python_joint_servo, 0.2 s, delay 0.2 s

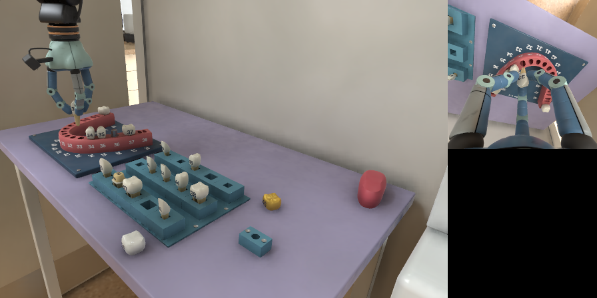R joints -29 12 108 -6 51 -48, 378 213 122, 1 1 -100, 16 99 1, 16, tips 0 -15 146, 14 9 147, -15 8 147. Torso joints 198. Base. Camera 94 -510 335, 68 62 -40, 68 -73 4
arm.servo_j([-0.509, 0.203, 1.879, -0.113, 0.888, -0.842])
arm.gripper.move(0.016)
arm.move_thumb(0.000, -0.015, 0.146)
arm.move_index(0.014, 0.009, 0.147)
arm.move_middle(-0.015, 0.008, 0.147)
torso.move(0.198)
base.move(0.000, 0.000, 0.000)

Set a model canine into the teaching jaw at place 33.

arm.servo_j([-0.507, 0.218, 1.973, -0.154, 0.710, -0.796])
arm.gripper.move(0.002)
arm.move_thumb(0.000, -0.012, 0.145)
arm.move_index(0.007, 0.007, 0.144)
arm.move_middle(-0.008, 0.006, 0.144)
